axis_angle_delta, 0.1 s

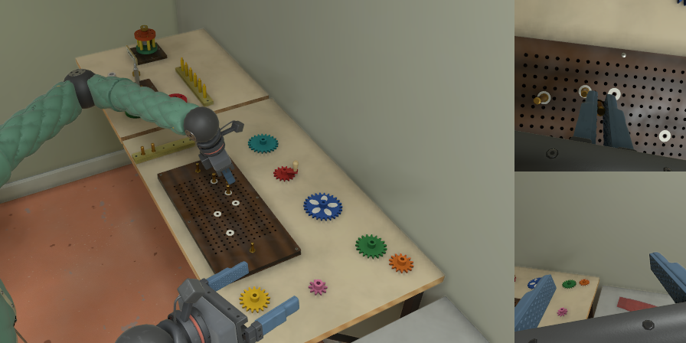R 651 -360 425, 93 37 -7, 37 -90 25, 110. L 757 264 94, 33 3 -94, 7 -100 -1, 9. Base. Camera 475 -868 1121, 23 72 -65, 95 -30 1

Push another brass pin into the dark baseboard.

right position: 0.0 -0.1 0.0; rotation: -0.46 -0.58 0.68 0.1
left position: 1.1 -2.4 -2.7; rotation: -0.03 -0.21 -0.98 1.8; gripper: 0.0
base: 0.0 0.0 0.0
